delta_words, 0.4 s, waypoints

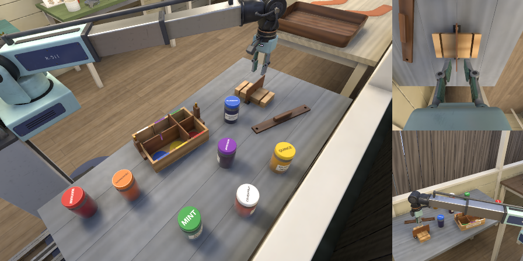R 222 487 726, -1 100 -1, -77 0 64, 28. Base. Camera 621, -4 76 65, 100 6 0

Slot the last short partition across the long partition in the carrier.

R right 11 down 17 away 8 cw 3 tipright 1 B500500500
